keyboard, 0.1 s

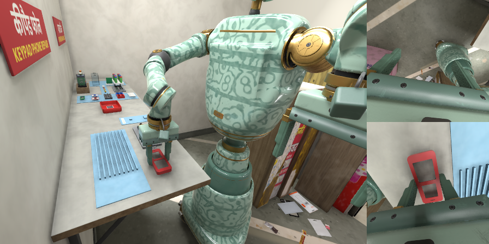R -54 352 449, 0 100 0, -89 0 -46, 48. L 228 176 220, 0 100 0, -51 0 86, 110. Base. Camera 373, 3 43 90, 100 -8 0

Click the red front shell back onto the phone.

R> a3 r12 w8 x9
